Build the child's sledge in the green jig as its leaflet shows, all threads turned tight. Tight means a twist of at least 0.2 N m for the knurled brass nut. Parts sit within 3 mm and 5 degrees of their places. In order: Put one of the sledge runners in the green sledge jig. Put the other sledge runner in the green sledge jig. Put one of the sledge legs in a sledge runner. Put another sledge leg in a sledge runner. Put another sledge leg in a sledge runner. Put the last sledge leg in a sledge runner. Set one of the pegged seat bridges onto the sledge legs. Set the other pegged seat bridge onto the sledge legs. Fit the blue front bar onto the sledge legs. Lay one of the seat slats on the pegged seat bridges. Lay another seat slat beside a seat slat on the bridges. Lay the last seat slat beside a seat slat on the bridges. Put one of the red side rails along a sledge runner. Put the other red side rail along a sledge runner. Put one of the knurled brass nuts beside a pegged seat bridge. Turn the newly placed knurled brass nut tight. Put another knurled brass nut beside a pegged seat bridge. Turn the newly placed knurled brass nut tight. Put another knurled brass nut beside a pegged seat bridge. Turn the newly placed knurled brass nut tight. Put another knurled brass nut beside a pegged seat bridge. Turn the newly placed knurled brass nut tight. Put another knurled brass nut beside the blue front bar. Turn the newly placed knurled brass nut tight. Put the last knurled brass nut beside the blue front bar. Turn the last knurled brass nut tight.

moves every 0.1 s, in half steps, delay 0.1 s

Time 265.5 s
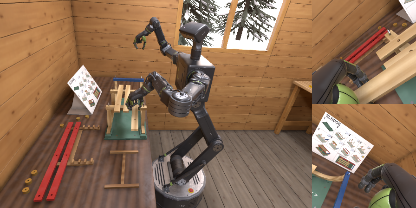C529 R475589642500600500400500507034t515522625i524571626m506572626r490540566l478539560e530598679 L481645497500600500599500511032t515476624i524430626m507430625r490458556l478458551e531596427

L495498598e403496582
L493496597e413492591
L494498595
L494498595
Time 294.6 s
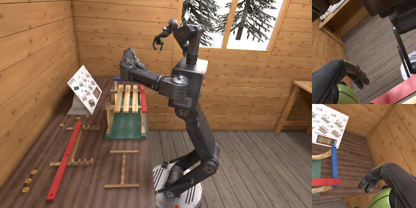C529 R511588644500600500413500548034t515522625i524571626m506572626r490540566l478539560e578597653 L487636583500600500401500488035t515478625i523428626m507428626r490460566l479461559e467594510

hold
E502500
E517498
E543496
E577493
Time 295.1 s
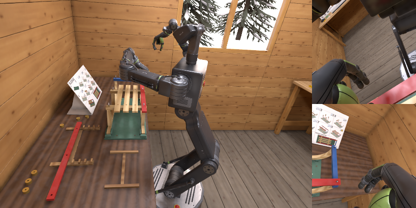C529 R511588644500600500412500548034t515522625i524571626m506572626r490540566l478539560e577597653 L486636583500600500401500488035t515478625i523428626m507428626r490460566l479461559e467594510

E609490
E632487
E645486
E643486
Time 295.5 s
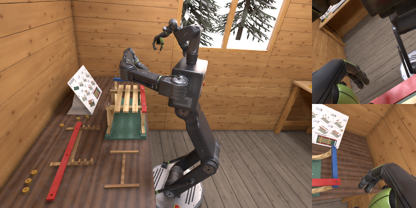C529 R511588644500600500413500548034t515522625i524571626m506572626r490540566l478539560e577597653 L486636583500600500401500488035t515478625i523428626m507428626r490460566l479461559e467594510

L502498498 E630488
E604490
E569493
hold
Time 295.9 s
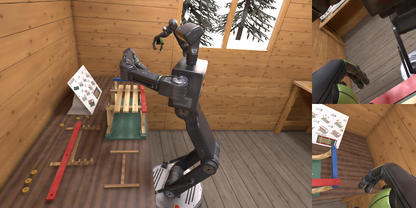C529 R511588644500600500412500548034t515522625i524571626m506572626r490540566l478539560e577597653 L486636583500600500401500488035t515478625i523428626m507428626r490460566l479461559e467594510

hold
hold
hold
hold
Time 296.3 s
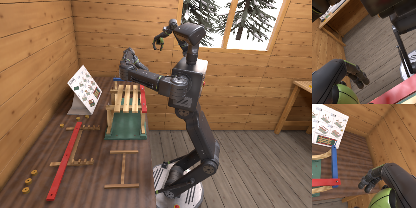C529 R511588644500600500413500548034t515522625i524571626m506572626r490540566l478539560e578597653 L486636583500600500401500488035t515478625i523428626m507428626r490460566l479461559e467594510

hold
L500498494500498500500
L490498481500488500500i500499500m500499500
L475500465500476500500
L458502443500462500500
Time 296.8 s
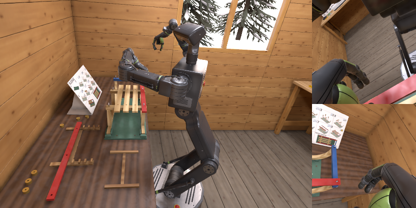C529 R511588644499600500413500548034t515522625i524571626m506572626r490540566l478539560e578597653 L485636581500600500402500483035t515478625i523428626m507428626r490460566l479461559e466595508

L445502425500450500500e460500388
L436502415502442501500e465496369
L432504409500436500500e476494367
L431504407501434498500e489494367
